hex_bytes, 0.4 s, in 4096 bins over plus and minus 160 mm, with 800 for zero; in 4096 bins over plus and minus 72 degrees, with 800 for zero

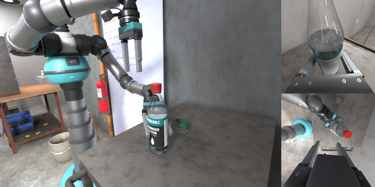R -29 27 476, 0 100 0, 64 0 -77, 58. L 46 241 412, 7 40 -91, -100 0 -7, 65. Camera 1100, -2 24 97, 100 7 0

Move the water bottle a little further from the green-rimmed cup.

80080080080080080046685E7F97D18008008003C6
